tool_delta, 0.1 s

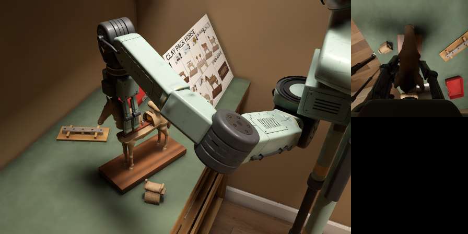R -125 581 755, 1 100 0, -69 0 72, 51. Base. Camera 792, 1 60 80, 100 -2 0

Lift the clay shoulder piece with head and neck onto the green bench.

R506500498500500500491 B500500500
